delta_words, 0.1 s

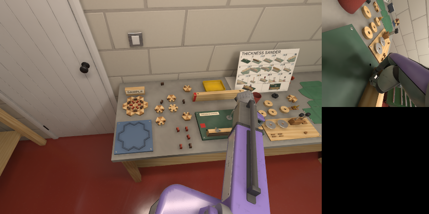R 546 788 449, -3 92 -40, 100 5 4, 0, tips 17 37 121, 16 63 122, 7 33 71, -8 28 65, -17 31 56. Base. Camera 831, 0 80 61, 100 0 0

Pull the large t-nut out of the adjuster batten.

R down 3 near 1 tipnear 1 tipleft 18t504531482i507465485m500500500r500500499l500500501 B500500500
